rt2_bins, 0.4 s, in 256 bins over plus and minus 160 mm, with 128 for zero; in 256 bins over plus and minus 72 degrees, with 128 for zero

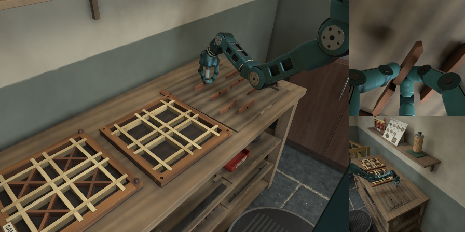R 631 -150 70, 0 0 -100, -100 -1 0, 6, tips 0 -19 153, 7 4 152, -7 4 151. Base. Camera -98 803 745, 57 -56 -60, -70 -71 0

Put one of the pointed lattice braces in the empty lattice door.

0 128 168 142 128 127 142 255 128 128 128 128 128 128 128 128 128 128 128 128
